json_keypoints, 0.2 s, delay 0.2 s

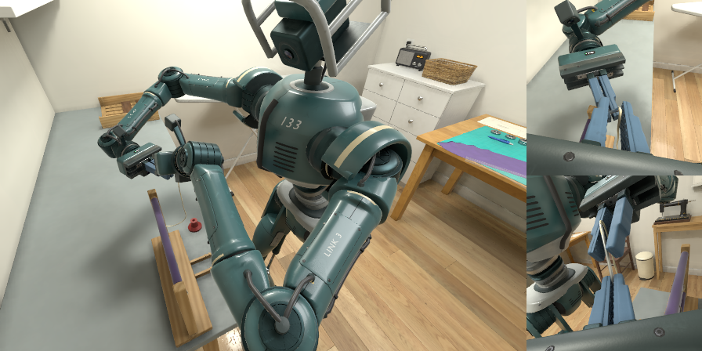R 369 -131 284, -53 84 -12, 84 54 1, 2. L 358 -112 325, 18 -84 -51, -97 -9 -21, 15. Base. Camera 413 451 685, -40 -69 -60, -87 48 3
{"right": {"points": [432.6, -231.3, 298.4, 359.2, -136.8, 283.9, 378.2, -124.7, 284.1]}, "left": {"points": [335.8, -10.8, 386.2, 340.4, -113.4, 321.6, 374.9, -110.3, 328.9]}, "base": [0.0, 0.0, 0.000]}

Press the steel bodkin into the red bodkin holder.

{"right": {"points": [432.6, -231.2, 298.4, 360.0, -136.2, 283.9, 377.3, -125.2, 284.1]}, "left": {"points": [335.6, -10.5, 386.1, 347.7, -112.7, 323.5, 367.6, -110.9, 327.8]}}
